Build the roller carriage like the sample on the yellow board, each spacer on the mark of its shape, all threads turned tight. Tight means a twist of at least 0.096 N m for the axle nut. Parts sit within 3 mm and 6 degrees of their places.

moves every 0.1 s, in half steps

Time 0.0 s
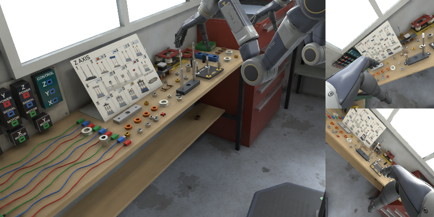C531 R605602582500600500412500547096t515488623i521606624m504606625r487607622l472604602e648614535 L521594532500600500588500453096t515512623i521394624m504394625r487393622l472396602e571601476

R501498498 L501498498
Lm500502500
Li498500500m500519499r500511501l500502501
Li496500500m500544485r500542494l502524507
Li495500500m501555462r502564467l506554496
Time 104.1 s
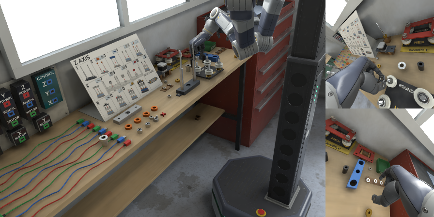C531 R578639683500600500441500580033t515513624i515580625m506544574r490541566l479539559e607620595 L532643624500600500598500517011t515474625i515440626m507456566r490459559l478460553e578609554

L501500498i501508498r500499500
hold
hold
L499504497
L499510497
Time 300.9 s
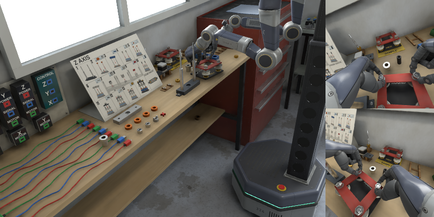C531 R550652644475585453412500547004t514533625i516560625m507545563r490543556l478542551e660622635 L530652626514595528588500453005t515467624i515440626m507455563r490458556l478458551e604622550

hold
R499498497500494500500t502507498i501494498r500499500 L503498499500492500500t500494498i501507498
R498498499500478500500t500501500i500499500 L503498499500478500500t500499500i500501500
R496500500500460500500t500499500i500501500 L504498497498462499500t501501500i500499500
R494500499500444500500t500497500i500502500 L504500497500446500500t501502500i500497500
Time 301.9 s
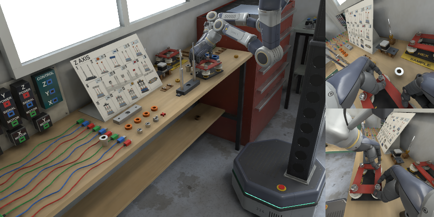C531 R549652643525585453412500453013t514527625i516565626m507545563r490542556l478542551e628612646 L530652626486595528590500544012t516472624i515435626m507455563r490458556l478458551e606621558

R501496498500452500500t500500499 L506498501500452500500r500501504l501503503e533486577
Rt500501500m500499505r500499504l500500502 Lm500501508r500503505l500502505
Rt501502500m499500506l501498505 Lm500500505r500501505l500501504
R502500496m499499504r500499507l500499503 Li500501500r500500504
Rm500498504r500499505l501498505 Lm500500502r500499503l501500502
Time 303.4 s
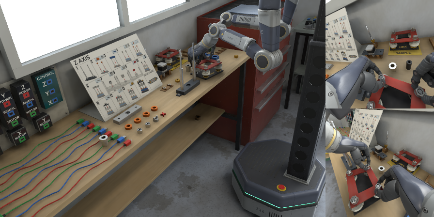C531 R550652644493585448401501515004t514532624i516559626m506544571r490540563l479539557e647620638 L530652625505595530599500483004t516466624i515439625m506456571r490460563l479461556e602622546

R508498497499566502500t503511497m500500497r500500497 L498496499502564501500m500500497r500500497l500500498
R506498496499556502500i501488496m500500497r500500497l501501498 L498496499502554501500m500500497r500500497l500500498
R504498496502534501500m500500497r500500497l500500498 L498496499502532501500
Lt500490497m500500497r500499497l500499498
Ri502488496m500500497r500501497l500500498
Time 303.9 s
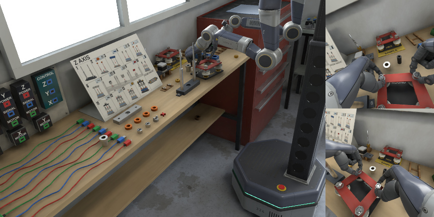C531 R550652644475585454412500547004t514532624i516559626m506544567r490540559l479540554e660622635 L530652625514595527588500453004t515467624i516439625m506456567r490459558l479460553e604622550

Lm500500497l500499498
R501498498497496501500t503508498i502491497 L501496498500498500500t500492498i501508498
R500498500498484499500t501503499i501497499m500500501r500499501 L503498499500486500500t500497499i500503499m500500501l500500501
R498498499500468500500t500499500i500501500l500500501 L503498499500468500500t500501500i500499500r500500501
R496500500502448501500t499498500i499502500 L505498498500450500500t501502500i500497500
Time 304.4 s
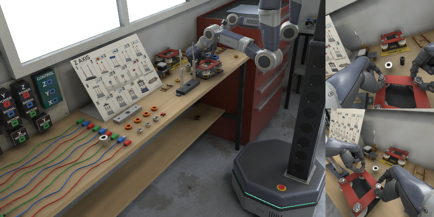C531 R550652643484585449405501530006t514531624i516561626m507544566r491540558l479540553e656622635 L530652625510595529595500469006t515469624i516438625m506456566r491459558l478459553e603622547

R495500502500434500500t500497500i499503500 L505498498500436500500t501502500
R493500501500422500500t500497500 L504500500500426500500
R493498501502412501500 L505500503500418500500
R494498499502412501500i500501500 L507498504500416500500e537496590
R495498497500418500500 L506498501500420500500e545488606
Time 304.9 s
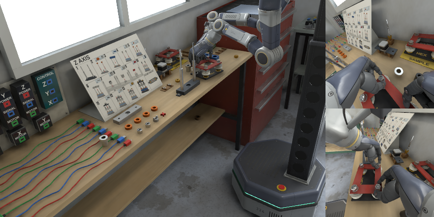C531 R549652643524585453411500455011t514527624i515563626m507544566r491540558l479540553e629613646 L530651626487595529591500541010t515471624i516436625m506456567r491459558l478459553e606621557

R496498496500428500500 L507500499500432500500
R499498497500458500500t500501500i500502500m500500502r500500501l500499501 L506500501500460500500m500500502r500500502l500500502
R504498497t501502500m500499503r500500503l501499502 Li499499500m500501505r500500504
Rt501501500m500498504r500500503l501498503 Lt500501500
Rm500499504l500500502 Lm500500505r499500503l500500502
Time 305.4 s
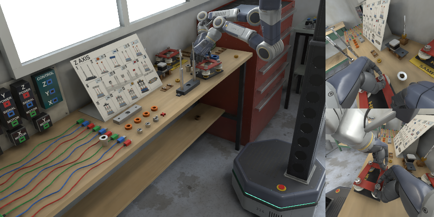C531 R549651643536585461426500433010t515529624i515565626m507542570r491539561l479538556e617603653 L530652626480595524578500562009t515471624i515435625m506457571r491459562l478459555e611619570

Rr500500502l500500502 Lm500500502
Rm500500502r500500502l500500502 Lm500500502r500500502
R500502500m500501502 Lm500500502r500500502l500500502
Rr499500502l500500502 Lr500500502
hold
Rm499501501r500500502 Lr500501501l501501501
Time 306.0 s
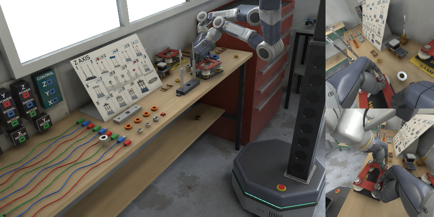C531 R549652644536585460426500433010t515529624i515565626m507543573r490539565l479538559e617603653 L530652626481595524578500562010t515471624i515435625m506457574r490459565l478460558e611619570

Rr500501501
Ri500497499m500500501r500501501 Li500501500l501501501
Rt500504501i500493500 Lt499496500i500505500
Ri500494500
Rt500505500i500495500 Lt500496500i501505500
Rt500499500i501493500 Lt500496500i500501500
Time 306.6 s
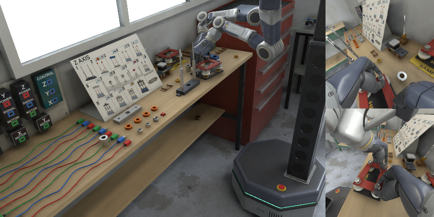C531 R549652644536585460426500433006t515530625i515560626m507543574r490540566l479539559e617603653 L530652626481595524578500562006t515468624i515438626m506457574r490460566l479461559e611619570

Rt501506498i501495498 Lt501497499i501505498m500500499
Rt501511497i502491497m500500498r500500498l500501499 Lt501493498i501509497m500500497r500499498l500500498
Rt501516496i502489495m500500497r500500497l501500497 Lt501490497i502513496r500500497
Rm500500497l501501497 Lm500500497l501500497
R501498498500506500500t501514496m500500497r500500497 L502498496500506500500t501489497m500500497r500500497
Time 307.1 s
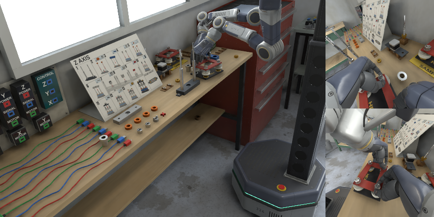C531 R549652644536585460426500433004t515532625i516558626m507544572r490540563l479539557e617603653 L530652626481595524578500562004t515467624i516440625m506457572r490460563l479461557e611619570

R503498499500516500500t501513496i502488496m500500497r500500497l501501498 L502498496500516500500m500500497r500500497l501499498
R504498497502538501500m500500497l500500498 L501498498500536500500m500500497l500500498
R505498498502564501500m500500497r500500497l500500498e574558450 L499498497500562500500m500500497r500500497l500500498
R509498500500582500500 L497498496500578500500
R512500499500592500500t503514496i501490496m500500497r500501497l500501498 L497500496501588498500m500500497r500499497l500499498
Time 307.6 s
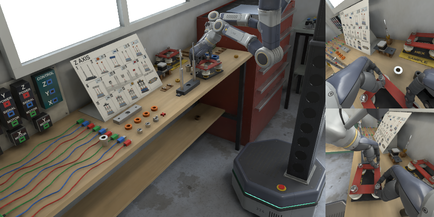C531 R549652644515585449404501473004t513531625i516558625m507544568r490540559l479540554e633615643 L530652626493595530597500522004t515467624i516440625m507456567r490460560l479460554e605622553

R512500499499592502500 L499500497503586499500
R511500496499578502500m500500497l500501498 L499498497502572501500m500500497r500499498l500499498
R507498495499566502500i502488496m500500497r500501499 L498498499500562500500
R504498496499556502500 L498498499500552500500
R504498496499534502500 L500498500502530501500m500499499r499499499l500499499
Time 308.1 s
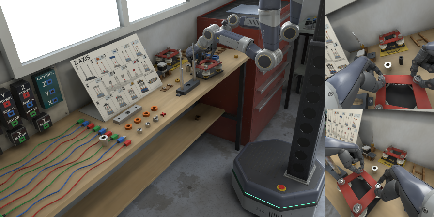C531 R550652644478585452409500542004t514532624i516559626m507544563r490542557l478541551e659622635 L530652626514595528590500457004t516467624i516440626m507456564r490459557l478459552e604622549

Rt504512497m500501499r499501499l500501499 L501498498502510501500
L501498498
R499498497 Lr500498499
R499498497500496500500t503508498i501491497 L501498498500496500500t500493498i501508498r500499499
R499498497500482500500t501502499i500497499 L502500496500482500500t500498499i500502499r500501500
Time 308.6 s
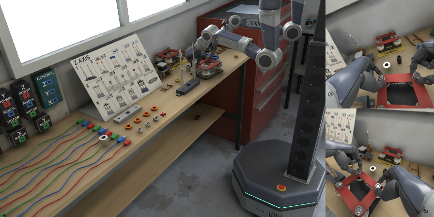C531 R550652644476585453411500546004t514532624i516559626m507545563r490542556l478542551e660622635 L530652626514595528589500454005t515467624i516440626m507455563r490457556l478458551e604622550

R496498498500466500500t500499500i500501500 L504500497500466500500t500501500i500499500
R494500499501446498500t500498500i500502500 L504500497498448499500t501502500i500498500
R494500499501430498500t500497500i500503500e408482514 L505500498500436500500t501503500i500497500
R493500501500420500500t500497500i500503500 L504498500500426500500i499497500
R492498498499416502500 L506498501500420500500t500502500
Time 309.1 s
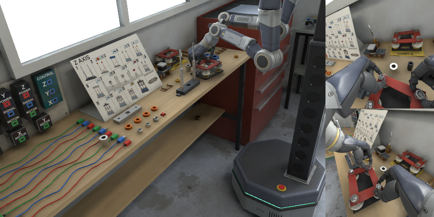C531 R549652643505585447400501493010t514528624i516563626m507545562r490542556l478542551e640618639 L530652625499595531600500504010t516471624i515436626m507455563r490459556l478458551e603622548

R494498499501416503500t499498500 L505498503500420500500i500499500e536498588
R495498497502416501500 L505498503500422500500m500500501r500500501l500500501
R498498499500442500500 L506500501500444500500m500501505r500502503l500502504
R502498501500478500500t500501500i500501500m500499501r500499501l500499501 Lm500501504r500501505l500501503
Rt501502500m500501504r500499504l500500503 Lm500501507l501502505
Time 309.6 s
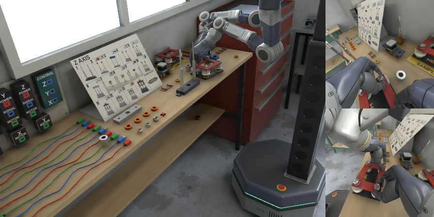C531 R549652644533584458421500439013t514527625i515564626m507545563r490542556l478542551e619605650 L530652626482595526583500556011t515472624i515435626m507456567r490460559l478460554e610620566

R503498495502500501500m500499504l500499503 L504498496r500500503l501500503
Rt501503500i500497500m499499511r500499509l501498508 Lt500498500i500503500m499500506r500500505l501501505
Rt501506500i500493500 Lt499495500i500506500
L501502498i500506500
R502498501500508500500t501500500i500493500 L501500498500506500500t500495500i501507500
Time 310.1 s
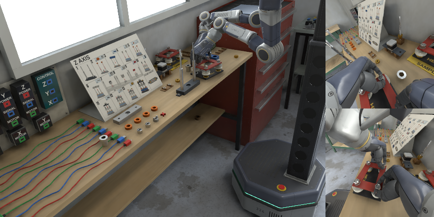C531 R549652643533585458421500439006t515530625i515560626m506543574r490540566l478539559e619606650 L530652626482595526583500556006t515468625i515439626m506457574r490460565l479461559e610620566

R503498499500518500500t500502499 L502498496500516500500t500498500i500504499
R505500498500542500500t500507498i501493498m500500499r500500499l501500499 L500500496500540500500t501494498i501508497m500500499r500500499l500500499
R509500500500572500500t501512497i502490496m500500497r500500497l501500497 L499500497500568500500t501489496i502512495m500500497r500500497l501500497
R511500501500588500500t502516496i502489495 L499498497500582500500t500488496i502512496
R512500499500592500500m500500497r500500497l501500497 L498500499501586498500m500500497r500500497
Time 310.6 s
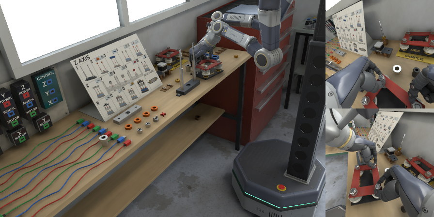C531 R549652644509585448401500485005t514531625i516558626m506544572r490540564l479539557e637617640 L530652625496595530599500512004t516467624i516440626m506456572r490460563l479461557e603622549

R511500496500582500500t503514496m500500497r500500497l501500498 L498498499501578498500m500500497r500500497l501500497
R509500496499570502500m500500497l500500498 L498498499502566501500m500500497
R506500496499562502500i502487496m500500497r500500497l500500498 L498498499502558501500t500490497m500500497r500500497
R504498496499542502500 L500498500502540501500m500500497r500499497l500500498
R502498496500518500500m500500497r500501497l500501498
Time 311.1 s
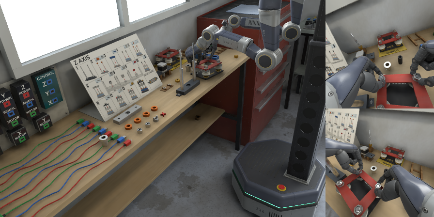C531 R550652644476585453411500545004t514532624i516559626m506544568r490540560l479539554e660622634 L530652625514595528589500454004t516467624i516440626m506456567r490460559l479461554e604622549

R502498496500504500500 L501498498500504500500m500500497r500499498l500499498
Rt503512497m500500497r500501497l500501498
Lt500490497m500500497r500499499
Rm500500497r500501498l500501499
Lm500499498r500499499l500499499
hold
Rm500501499r500501499l500501499 L504496497
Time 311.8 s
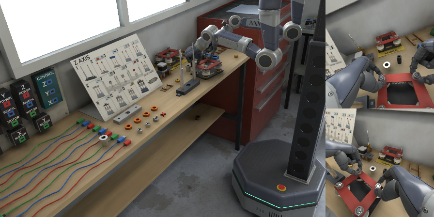C531 R550652644475585453412500547004t514532624i516559626m506544563r490542556l478541551e660622634 L530652625515595527588500453005t515467624i516440626m506455563r490458557l479459551e604622550

Lr499499499l500499499
L504496497
hold
hold
R501498498500484500500t503508498i502491497 L504496497500484500500t500493498i501508497
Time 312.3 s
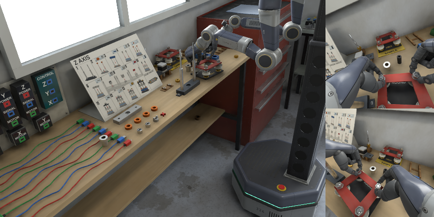C531 R550652644475585453412500547005t514532624i516559626m506545563r490543555l478542551e660622634 L530652625515595527588500453005t515467624i516440626m506455563r490458556l478458551e604622550

R498500499500466500500t500502500i500498500 L504498497500466500500t500498500i500502500
R496500500500448500500t500499500i500501500 L505498498500450500500t501501500i500499500
R494500499500432500500t499498500i499502500 L506498496500436500500t501503500i500498500
R494500499500422500500t500496499i500503499 L505498498500426500500t501504500i500497500
R492500498500414500500t499496499i499505499m500500501r500500501l500499501 L504500500500418500500
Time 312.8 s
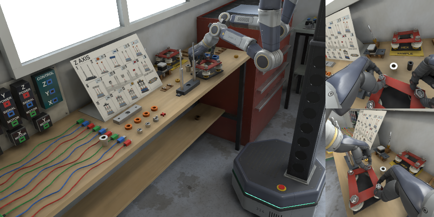C531 R549652643503585447400500495009t515529625i515561626m506545563r490543555l478542550e641618639 L530651625499595531600500502009t515470624i515436626m506455562r490458556l478458551e602622547

R493498501502414501500t500496500m500498504r500499503l500498503 L505498503500418500500t500501500i499498499
R496498500502418501500i500503500m500497506r500499503l501497504 L505498503500422500500m500500502r500502502l500501501e535492599
R497498496500434500500m500500505r500498507l501499504 L506498501500436500500i500499499m500501507r500502506l501502505
R501498498500466500500t500503500i500499500m500500504r500500505 L507500499500468500500m500501505r500501505l500502504
R504500497502490501500r500499503l500500502 Lm500503505r500500503l501502504
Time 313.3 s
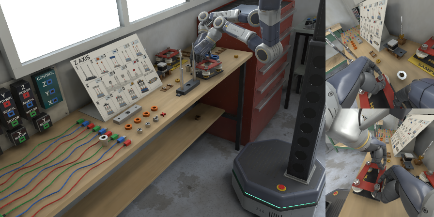C531 R548652644534584459423500436014t515526625i515566626m506543569r490541562l478540555e618604651 L530651625481595525581500559011t515471624i515434625m506456568r490460560l478460554e609620566

Rm500500502r500500502l500500502 L502498496i500501500m500500505r500500502l501501504
Rm500500502r500500502 L501498498500500500500m500500505r500500502l501500504
Rm500500502r500500502l500500502 Lr500500502
Rt500502500i500497500m500501504r500500502l501499503 Lt500498500i500502500m500499503r500500504l500500502
Rt500505500i500494500m500501503 L501500498500498500500t500496500i500504500
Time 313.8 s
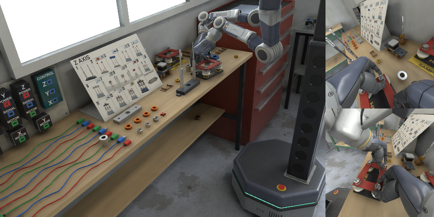C531 R549652643534585460424500435010t515529624i515565626m506543572r490541565l478539558e618604651 L530651625481595525581500559010t515471624i515435625m506457573r490460564l479461559e609620567

R501498498 Lt500496500i500504500
R502498496500508500500t501500500i501494500 L502498496500506500500t500496500i500505500
R504498497500520500500i501494500 L502498496500518500500t500501500i501505500
R505500498500544500500t501502499i501496499 L500500496500542500500t500497499i500503499
R507500499500570500500t501508498i501495498m500500499l500500499 L498500495500568500500t500493498i501506498m500500498r500500498l500500498
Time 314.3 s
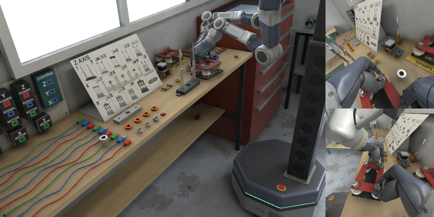C531 R548652643526585454413500450007t515529625i516558626m506544574r490541566l479539560e624610647 L530651625486595528589500545006t516469625i516439626m506456575r490460566l479461560e607621560

R511500501500586500500t501513497i501492497m500500497r500500497l500500498 L499498497500582500500t500487496i501509496m500500497r500500497l501500497
R512500499500592500500t502516496i502490496l501500497 L499500497500588500500i502510497
R512498499500586500500m500500497 L496498498501582498500i502511497m500500497r500500497l501499497
R511500496500576500500t504513497i502489496m500500497r500500497l501501497 L496498498501570498500t500490497i502512496m500500497r500500497
R507500495499568502500m500500497 L498498499502564501500m500500497l501500498
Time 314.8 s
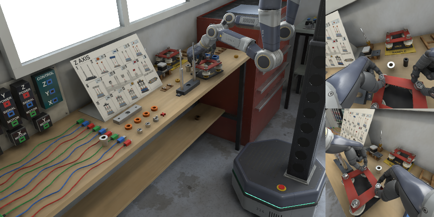C531 R550652643486585450404501528004t514532624i517559626m506544570r491540563l480539556e654621635 L530652625510595529596499471004t516466624i516439626m506456570r490460562l479460556e603621546

R504498496499546502500t503511497m500500497r500500497l500500498 L498498499502544501500m500500497r500500497l500500498
Rm500500497r499500497l500500498 L500496500502518501500
Lm500500497r500499497l500500498
Rt503511497i501487495m500500497r500501497l500501498
Lm500500497r500499498l500499498
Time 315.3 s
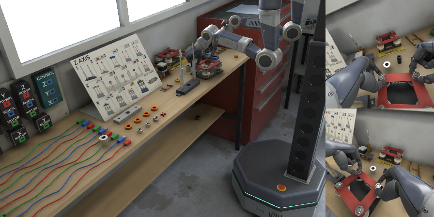C531 R550652643476585453412501547004t514532624i516559626m507544566r490541558l479540553e660622635 L530652625515595527588500453004t515467624i516439625m507456566r490459558l479460553e604622549

Rt504511497m500500497r500501498l500501498
Lm500500497r500499498
hold
Ri502488496m500501499r500501499l500501499 Lr500499499l500499499
hold
hold
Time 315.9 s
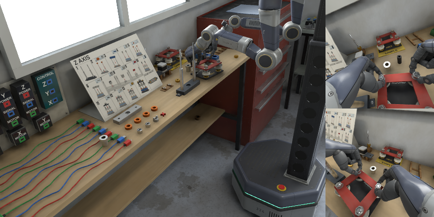C531 R550652643476585453411500546005t514532624i516559625m507545563r490542556l478542551e660622635 L530652625515595528588500453004t515467624i516439625m507456563r490458556l478459551e604622549

R501498498500486500500t502508498i501492498 L503496499500484500500t500493498i501507498
R498498499500468500500t500502500i500498500 L504496497500466500500t500498500i500502500
R496500500500448500500t500499500i500501500 L505498498500450500500t501501500i500499500
R494500499500432500500t500498500i500502500 L505498498500436500500t501502500i500498500
R493500501500422500500t500496499i500503499 L505500498500426500500t501502500
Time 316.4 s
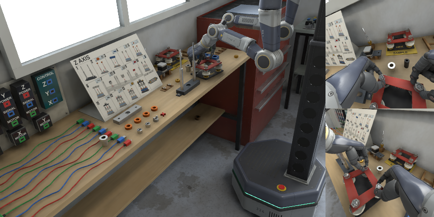C531 R549652643495585447401501511008t515530625i515561626m507545563r490542556l478542551e647620637 L530651625504595531599500488007t515468624i515437626m507456563r490458556l478458551e602621545

R493500501500414500500 L506500501500416500500i500499500
R494498499502412501500t499498500e385446550 L505498503500414500500e528500590
R494496499501418503500t499499500 L505498503500420500500t501500500
R497498496500428500500 L509500500498432499500
R502498496500458500500t500501500i500501500m500499501r500499501l500499501 L505500498498458499500m500499503r500500503l500500502
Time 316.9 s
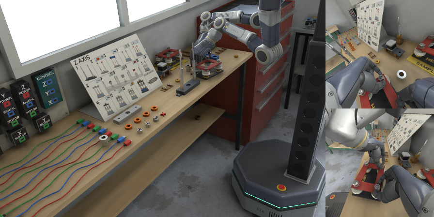C531 R548652643533585458422500438012t514527624i515563625m507545563r490542556l478542551e619605650 L530651625482595525581500558009t515470624i515436626m507456563r490458556l478458551e608620566

R502498496502486501500t500502500m500499505r500500503l500498504 Lt500501500i500499500m500501504r500501504l500501504
R504500497t501502500m500499504r500499504l500499503 Lm500501508r500502507l501502506
Rm500499508r500499507l501499505 Lm500501504l501502505
Lr500500504l500500503
Rm499501504r500499504l500500503 Lm500500502r500500502l500500502
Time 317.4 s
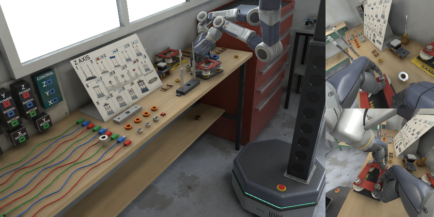C531 R549652643536585461426500433010t515528624i516564625m507543571r491540563l479540556e617603651 L530651625480595524577500563010t515471624i516435626m507457569r490460563l478460557e609620569

Rm499500502l500500502 L500500500r500500502l500500502
Rm500500502r500500502l500500502 L500502500
Rm500500502 Lm499500502r500500502
L503500499m499500502
Rm500500501l500499501 Lm500500502
Lm500500502
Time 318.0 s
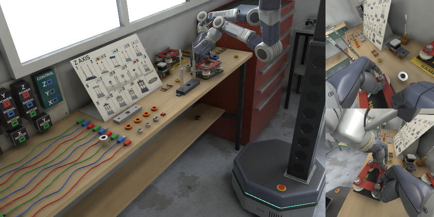C531 R549652643536585461426500433010t515529624i516564625m506543574r491540566l478539559e617603651 L530652625480595524577500563010t515471624i516435626m506457573r490460566l478460559e609620569

Rt500505500i500496500 Lt499495500i500506500
hold
Rt500502500i500496500 Li500506500
Rt500499500i500496500 Lt500499500i500503499
Ri500496501 Lt501495498i501507497m500500499r500500499
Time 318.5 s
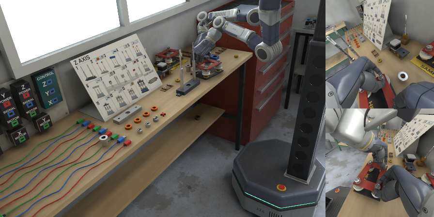C531 R549652643536585461426500433007t515530625i516560626m506543574r491540566l478539560e617603651 L530652625480595524577500563005t515468625i515439626m506457574r490460566l478460559e609620569

Rt500502500i500499500 Lt501490497i502511496m500500497r500500497l501500498
Rt501508498i501497498m500500499l501500499 Lt501488496i502512496
Rt501512497i501493497m500500497r500500497l501501498 Lm500500497r500500497l501500497
Rt501514496i502490496l501501497 Lm500500497r500500497
R501498498t501512497m500500497 Lm500500497l500500498
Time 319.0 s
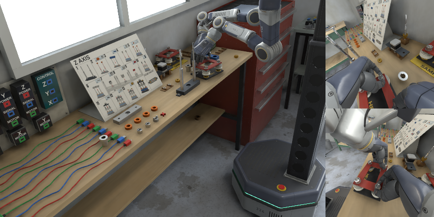C531 R549652643536585461426500433004t515532624i516559625m506543572r491540563l479540557e617603651 L530652625480595524577500563004t515467624i516440625m506457570r491460562l479460556e609620569

R501498498500504500500m500500497r499500497l500500498 L503498499500504500500t501490497m500500497r500500497l500500498
R503498499500514500500m500500497l500500498 L501498498500512500500
R503498499500534500500m500500497r500500497l500500498 L501498498500532500500m500500497r500500497l500499498
R505498498500560500500m500500497r500501497l500501498 L499498497500558500500
R509498500499578502500 L497498496502576501500m500500497r499499497l500499498
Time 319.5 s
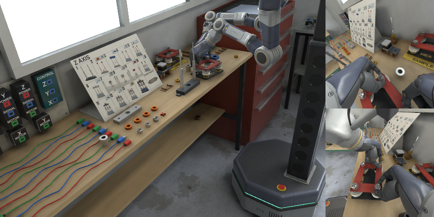C531 R549652643520585451407501462004t514531624i516558625m507544567r490541559l479540554e626611646 L530652625489595528594500534004t515467624i516440625m506456566r491460558l479459553e606621559

R512500499500588500500m500500497r500501497l500501498 L497498496502586501500
R510500498500592500500 L497498496500586500500
R511500496499582502500 L498498499501578498500m500499498r500499499l500499499
R509500496499570502500t504512497m500501498r500501499l500501498 L498498499501568498500
R507498495500562500500 L498498499502558501500
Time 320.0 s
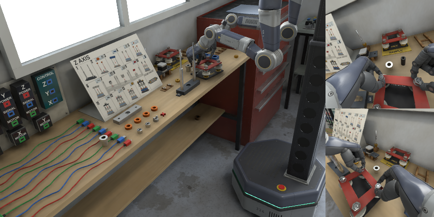C531 R550652644481585451407501537004t514532624i516559625m507544564r490542557l478542551e655621635 L530652625512595528593499463004t515467624i516440625m506455563r490458556l478458551e603622547

R504498496499538502500 L500498500502536501500r500498499
Rr499501499
hold
R500498496500500500500 L501498498
hold
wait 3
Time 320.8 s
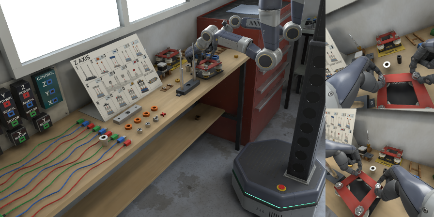C531 R550652644475585453412500547004t514533624i516560625m507545563r490543556l478542551e660622634 L530652625515595527588500453005t515467624i516440625m506455563r490457556l478458551e604622550

L504496497
L504494497
hold
hold
R499498497500484500500t503508498i501492498 L504496497500486500500t500492498i501509498
R496498498500466500500t501503499i500497499 L504496497500468500500t500497499i500503499
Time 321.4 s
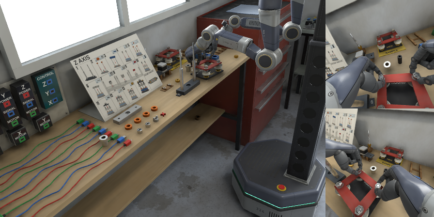C531 R550652643478585452410501543004t515533624i516560625m507545563r490543556l478542551e659622634 L530652625514595528590500457005t515467624i515440626m506455563r490457556l478458551e604622548

R494500499500448500500t500499500i500501500e432490502 L504496497500448500500t500501500i500499500
R492500498500432500500t499498500i500502500 L505498498500434500500t501502500i500498499
R493500496500422500500t499498500i500503500 L505500498500426500500t501503500i500497500
R494498499502416501500 L505500498500420500500
R493498501502414501500 L504498500500418500500e526500582
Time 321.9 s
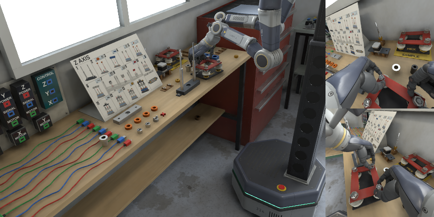C531 R549652642512585448402500479010t515529625i516563625m507545563r490543556l478542551e635616640 L530651625495595531598500518010t515470624i515436626m506455563r490457556l478458551e603622550

R494498499502416501500t499500500 L505498503500420500500
R497498501502440501500t499501499 L508500502498442499500
R502498501500474500500 L503498499497474501500m500501505r500502504l501502502
Rm500500501r500500501l500500501 Lm500501504l500501502
Ri500501500m500500502r500499504l500498504 Lm500501508r500502507l500502505
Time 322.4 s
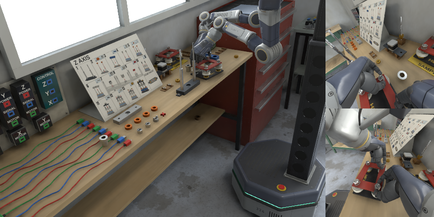C531 R549652643533584458421500439010t514529624i516563625m507545563r490543556l478542551e619605649 L530651625482595525582501557010t515471624i515435626m507456566r490458559l478459553e608620566

Rt501500500i499501500m500499507l500499503 L504500497r500500504
Rm500499505r500498506l501499504 Lm500499504r500500502
R500500500t501504500i500496500m500499509r500498507l501499506 Lt500496501i500506500m500499504r500501504l501501504
R501500498502498501500 L501500498
R502498496502500501500i500495500 L502500496500502500500t500495500i500507500
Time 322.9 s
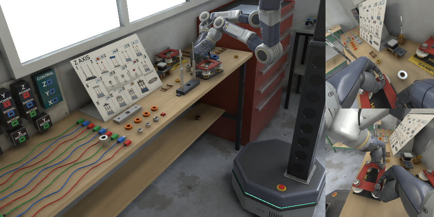C531 R549652643533585458421500439007t515530624i516562625m507543573r490540565l478539559e619605649 L530651625482595525582501557006t515469625i515439626m507456574r490460565l479461559e608620565

R501498498500510500500t500498500i500495500 L502498496500510500500t500498499i500503499
R503500499500524500500i500495500 L502500496500524500500t500494498i501507498l500499499
R507500499500552500500t500501500i500499500 L500500496501550498500t501490497i502511496m500500497r500500497l500499498
R509500500500578500500t501507499i501496499m500500499r500501499l501500499 L499498497501574498500t500487496i502514495l501500497
R513500500500588500500t501513497i501493497m500500497r500500497l500500498 L499498497502584501500m500500497r500500497l501500497
